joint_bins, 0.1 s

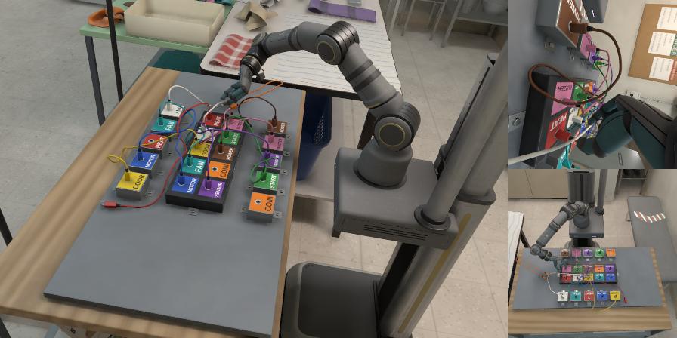R joints 20 45 -24 78 -106 -97 -9, 537 -123 117, 71 36 -61, -39 92 8, 15, tips 13 20 104, 13 58 105, 6 37 62. Torso joints 524. Base. Camera 338 983 780, 6 -77 -63, -98 -15 9

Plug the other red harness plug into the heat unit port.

128 125 128 125 128 126 134 60 128 125 128 128 131 128 128 128 128 128 128 128 128
